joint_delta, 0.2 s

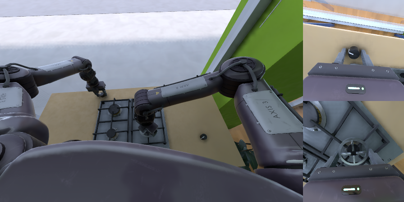R joints 88 -3 -111 104 -70 -8 47, 295 69 932, 0 0 -100, -51 -86 0, 91. L joints 78 56 -107 61 -63 6 -63, 512 470 876, 0 0 -100, 31 -95 0, 48. Torso joints 833. Base. Head 10 58. Camera 124 15 1529, 52 9 -85, 17 -98 0

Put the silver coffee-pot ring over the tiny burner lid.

R500500499499500501499515 L500499500498499502499474 B500500500 E500500
